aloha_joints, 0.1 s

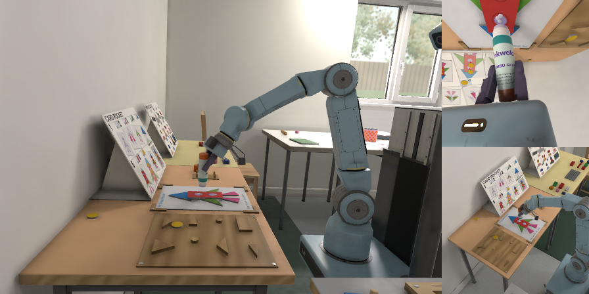R joints 12 9 5 113 19 34 -59, 557 -19 108, 54 17 -82, -36 93 -4, 28. Torso joints 253. Base. Camera 571 870 349, -7 -98 -19, -100 6 6
[0.214, 0.157, 0.091, 1.974, 0.335, 0.585, -1.029, 0.40, 0.253, 0.000, 0.000, 0.000]

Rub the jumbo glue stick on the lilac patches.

[0.270, 0.094, 0.112, 2.077, 0.453, 0.580, -1.149, 0.00, 0.253, 0.000, 0.000, 0.000]
